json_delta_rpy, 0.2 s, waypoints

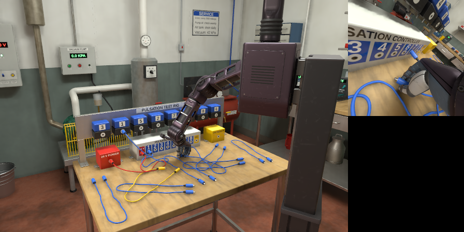R 481 -224 833, 12 -7 -99, -4 -100 7, 9, tips 13 27 104, 18 48 105, 3 48 105, -11 43 102, -24 45 92. Base. Camera -100 861 1414, 48 -83 -28, -87 -50 0

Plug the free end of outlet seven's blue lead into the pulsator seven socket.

{"arm": {"position": {"x": -0.8, "y": -1.2, "z": -1.0}, "rotation": {"roll": -0.3, "pitch": -0.6, "yaw": 0.7}, "grip": 0.00, "thumb": {"thumb_x": 1.7, "thumb_y": 17.1, "thumb_z": -5.9}, "index": {"index_x": -0.2, "index_y": -10.2, "index_z": -4.0}, "middle": {"middle_x": 0.3, "middle_y": -4.2, "middle_z": -1.4}, "ring": {"ring_x": 0.1, "ring_y": -0.5, "ring_z": -0.3}, "little": {"little_x": 0.2, "little_y": -0.8, "little_z": -0.2}}, "base": {"forward": 0.2, "left": 0.1, "turn_left": 0.0}}
